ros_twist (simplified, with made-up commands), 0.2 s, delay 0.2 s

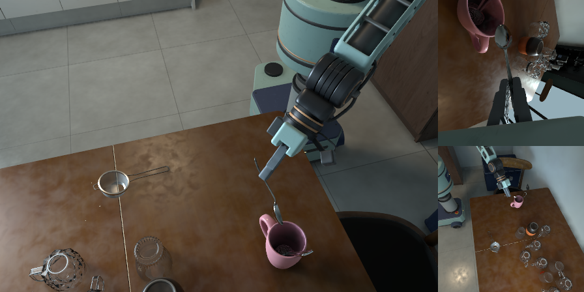R 645 -495 176, 31 -64 -70, 52 -51 69, 7. Camera 977 -666 772, -58 16 -80, 26 96 0

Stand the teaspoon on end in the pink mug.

twist: {linear: {x: 0.123, y: 0.009, z: 0.040}, angular: {x: -0.58, y: 0.99, z: 0.73}}
gripper: {position: 0.000}
